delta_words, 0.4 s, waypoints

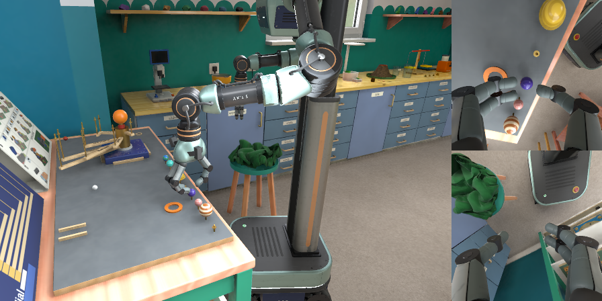R 70 430 1472, 0 100 4, -10 3 -99, 60, tips 0 -39 146, 12 38 146, -12 38 146. L -89 427 742, 0 100 0, 75 0 66, 27, tips 0 23 130, 12 -21 131, -12 -21 131. Base. Camera 477, 0 39 92, 100 -1 0

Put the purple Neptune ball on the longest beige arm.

R right 0 tipaway 0 open 1t500500500i500501500m500501500 L down 17 tipaway 0t500500500i500500500m500500500 B500500500
